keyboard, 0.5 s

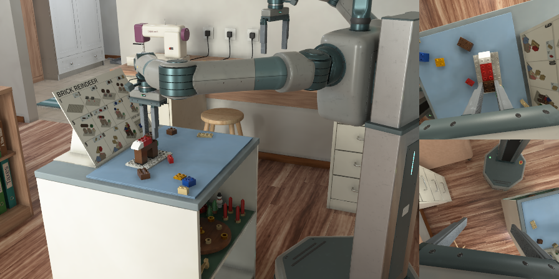R 269 355 1971, 0 100 0, -72 0 -70, 128. L -221 582 1559, 0 100 0, -87 0 50, 30. Camera 685, -1 36 93, 100 2 0

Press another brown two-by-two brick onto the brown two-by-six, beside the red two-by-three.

L> f16 x29
